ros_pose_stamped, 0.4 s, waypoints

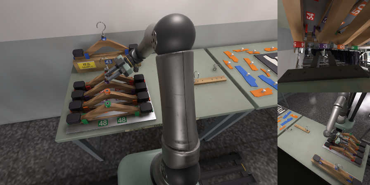R 490 219 169, -31 87 -38, -92 -37 -12, 24. Base. Camera 7 138 627, 61 -10 -79, -16 -99 0
pose: {position: {x: 0.4897, y: 0.2190, z: 0.1686}, orientation: {x: -0.707, y: 0.436, z: 0.434, w: 0.351}}
gripper: {position: 0.0241}
base: {forward: 0.0000, left: 0.0000, turn_left: 0.000}

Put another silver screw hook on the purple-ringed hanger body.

pose: {position: {x: 0.4896, y: 0.2173, z: 0.1665}, orientation: {x: -0.718, y: 0.447, z: 0.420, w: 0.330}}
gripper: {position: 0.0000}
base: {forward: 0.0000, left: -0.0002, turn_left: 0.000}
